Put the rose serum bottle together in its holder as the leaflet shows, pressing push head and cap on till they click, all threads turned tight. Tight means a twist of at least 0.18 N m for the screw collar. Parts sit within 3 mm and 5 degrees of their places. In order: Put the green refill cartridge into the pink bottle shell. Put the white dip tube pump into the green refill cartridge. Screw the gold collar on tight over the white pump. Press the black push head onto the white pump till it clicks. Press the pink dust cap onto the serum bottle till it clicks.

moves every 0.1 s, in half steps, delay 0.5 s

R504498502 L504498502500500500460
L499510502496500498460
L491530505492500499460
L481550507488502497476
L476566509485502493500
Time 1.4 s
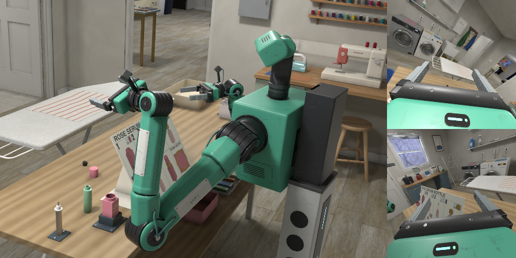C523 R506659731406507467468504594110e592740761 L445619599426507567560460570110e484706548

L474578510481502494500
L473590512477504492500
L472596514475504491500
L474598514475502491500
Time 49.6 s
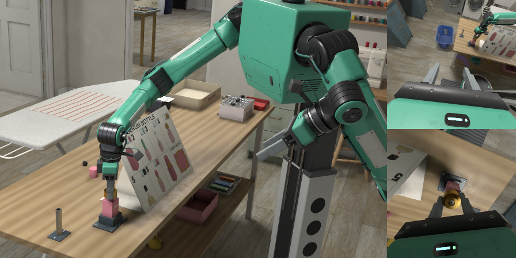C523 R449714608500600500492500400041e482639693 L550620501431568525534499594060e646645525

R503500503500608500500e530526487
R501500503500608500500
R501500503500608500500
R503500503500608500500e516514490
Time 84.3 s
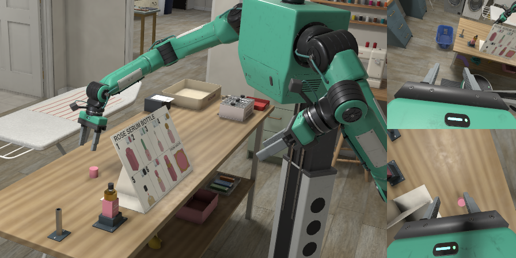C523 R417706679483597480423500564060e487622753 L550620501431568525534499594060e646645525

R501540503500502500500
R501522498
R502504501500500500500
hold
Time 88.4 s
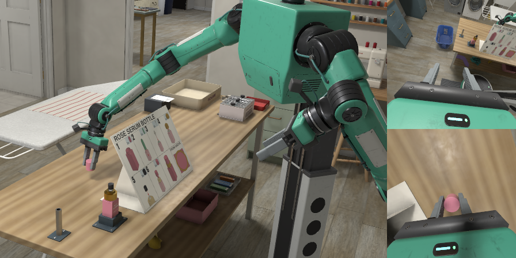C523 R415723677483597480424499565035e485630743 L550620501431568525534500594060e646645525

R487458411499498502500
R494458412499496502500
R500456412500496500500
R508454414500496500500
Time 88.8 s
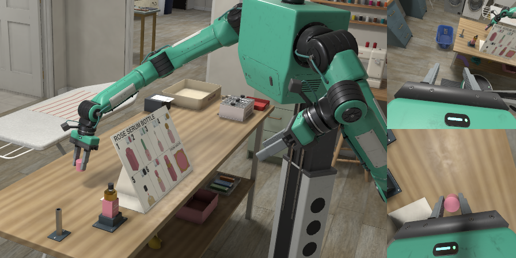C523 R410715657484597480422500563035e479629729 L550620501431568525534499594060e646645525

R518454416500496500500
R538454425500496500500
R557458438500496500500
R572468462498496499500
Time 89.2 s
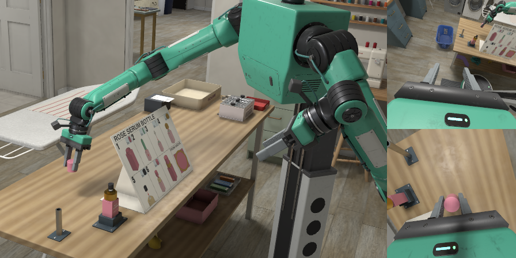C523 R407706637484597480421499561035e474628715 L550620501431568525534499594060e646645525

R576482486498496499500
R555502499
R528516502
R510516502500500500500
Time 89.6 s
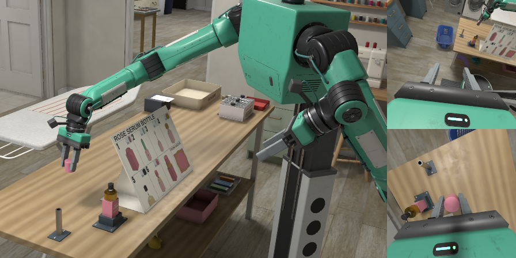C523 R413696618484597480419499558035e472626707 L550620501431568525534499594060e646645525

hold
hold
hold
hold
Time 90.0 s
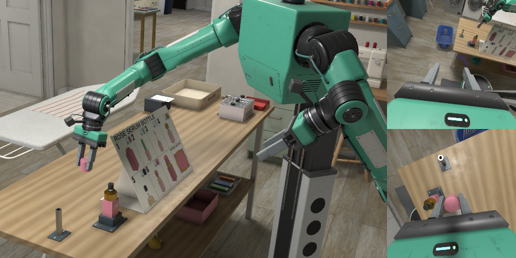C523 R426694615485596479418500557035e473628710 L551620501431568525534500594060e646645525

hold
hold
hold
hold
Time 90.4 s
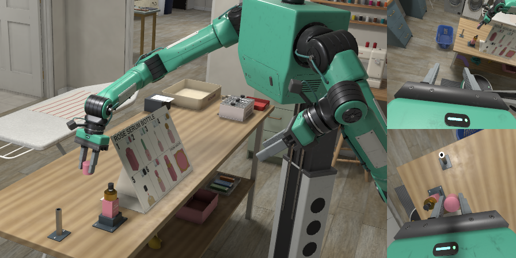C523 R427696614485597479418499557035e473628710 L550620501431568525534499594060e646645525

hold
R500498504
hold
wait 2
R520498496
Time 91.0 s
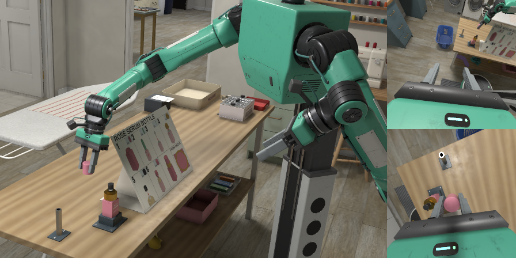C523 R427696615485597479418499557035e473628710 L550620501431568525534499594060e646645525

R540500485
R561500477
R573500469
R570502470
R559506476
